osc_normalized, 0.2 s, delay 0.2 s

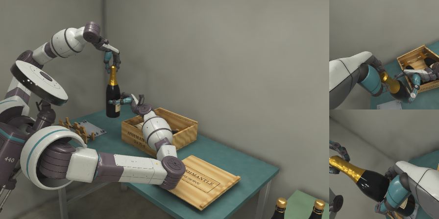R 700 192 268, -57 82 1, 82 57 0, 89, tips 21 3 154, 30 112 155, 6 113 155. L 695 201 444, 2 -1 -100, -99 -15 -2, 21, tips 21 -36 153, 31 -83 155, 6 -72 153. Base. Camera -406 -1176 930, 69 61 -38, 67 -74 4

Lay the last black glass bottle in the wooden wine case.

[0.000, 0.000, 0.000, 0.000, 0.000, 0.000, -0.11, 0.000, 0.003, 0.001, 0.000, -0.022, 0.002, 0.000, 0.048, 0.000, 0.000, 0.000, 0.000, 0.000, 0.000, 0.000, 0.89, 0.000, 0.000, 0.000, 0.000, 0.000, 0.000, 0.000, 0.000, 0.000, 0.000, 0.000, 0.000]
